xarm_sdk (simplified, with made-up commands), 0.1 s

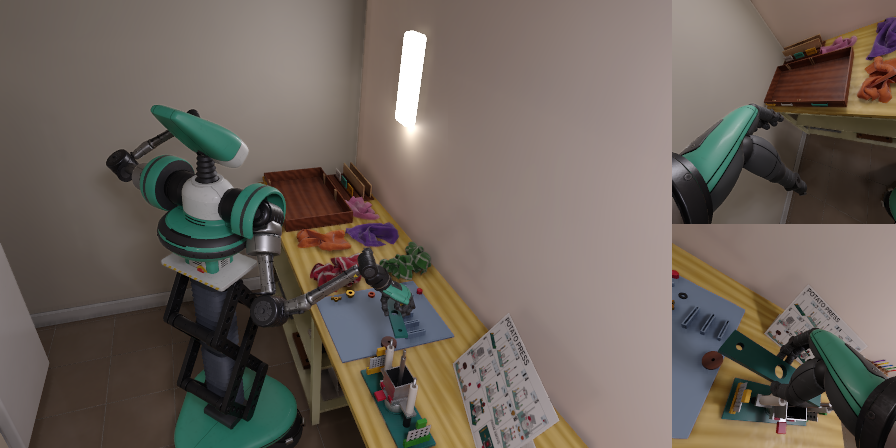R 74 -669 1090, 0 0 -100, 59 -81 0, 33, tips 15 22 124, 24 70 126, 6 70 125, -10 43 56, -22 42 50. L 394 314 1250, 0 0 -100, -100 0 0, 96, tips 15 12 123, 21 -106 124, 4 -106 125, -13 -107 122, -28 -104 102. Base. Camera -960 -1010 2044, 75 41 -52, 50 -86 4
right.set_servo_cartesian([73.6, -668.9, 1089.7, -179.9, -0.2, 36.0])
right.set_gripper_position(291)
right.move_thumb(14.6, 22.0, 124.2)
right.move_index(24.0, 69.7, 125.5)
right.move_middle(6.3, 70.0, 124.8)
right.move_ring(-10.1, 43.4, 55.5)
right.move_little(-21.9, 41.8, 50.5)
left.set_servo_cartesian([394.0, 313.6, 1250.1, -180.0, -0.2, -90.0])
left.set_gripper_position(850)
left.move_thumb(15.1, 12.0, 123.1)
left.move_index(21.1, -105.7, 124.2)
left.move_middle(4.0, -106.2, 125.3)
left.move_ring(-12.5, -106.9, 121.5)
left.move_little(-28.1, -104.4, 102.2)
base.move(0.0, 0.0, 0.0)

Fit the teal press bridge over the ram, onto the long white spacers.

right.set_servo_cartesian([33.5, -697.7, 1115.6, -179.9, 0.3, 40.4])
right.set_gripper_position(163)
right.move_thumb(16.7, 44.8, 118.2)
right.move_index(22.0, 57.8, 122.4)
right.move_middle(6.0, 59.9, 121.6)
right.move_ring(-10.4, 42.8, 55.7)
right.move_little(-21.0, 40.9, 50.9)
left.set_servo_cartesian([393.9, 313.6, 1250.1, -180.0, -0.1, -90.0])
base.move(0.0, 0.1, 0.0)
